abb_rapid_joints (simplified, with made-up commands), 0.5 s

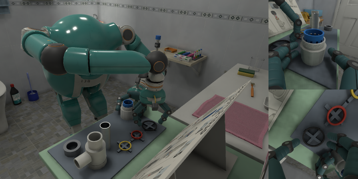R joints 119 32 -77 66 -86 89 5, 588 9 834, -1 1 -100, -57 -82 0, 61, tips 0 -39 139, 12 39 141, -12 39 140. L joints 46 47 -35 129 -149 29 -73, 478 -12 832, 53 -82 -20, -84 -55 1, 70, tips 0 44 145, 12 -43 147, -12 -43 147. Torso joints 353. Camera 966 -380 1254, -69 55 -47, 61 79 4
T_ROB_R: MoveAbsJ [119.4,32.0,-77.3,66.3,-85.5,89.0,4.7], v10, fine, tool0;
T_ROB_R: g_MoveTo 61.5;
T_ROB_R: Set_thumb [0.0,-39.3,138.9];
T_ROB_R: Set_index [11.5,39.2,140.7];
T_ROB_R: Set_middle [-11.5,39.2,140.3];
T_ROB_L: MoveAbsJ [45.9,47.2,-34.9,129.1,-148.7,29.4,-73.2], v10, fine, tool0;
T_ROB_L: g_MoveTo 70.3;
T_ROB_L: Set_thumb [0.0,44.4,145.4];
T_ROB_L: Set_index [11.5,-43.0,146.6];
T_ROB_L: Set_middle [-11.5,-43.0,146.6];
Set_torso [353.4];

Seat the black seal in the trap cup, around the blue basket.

T_ROB_R: MoveAbsJ [119.4,32.0,-77.2,66.4,-85.5,89.0,4.9], v10, fine, tool0;
T_ROB_R: g_MoveTo 61.8;
T_ROB_R: Set_thumb [0.0,-40.2,139.0];
T_ROB_R: Set_index [11.5,39.5,140.0];
T_ROB_R: Set_middle [-11.5,39.1,140.4];
T_ROB_L: MoveAbsJ [46.0,46.7,-34.8,129.0,-148.8,29.8,-73.5], v10, fine, tool0;
T_ROB_L: g_MoveTo 29.6;
T_ROB_L: Set_thumb [0.0,15.8,140.7];
T_ROB_L: Set_index [11.5,-21.0,143.7];
T_ROB_L: Set_middle [-11.5,-20.4,143.8];
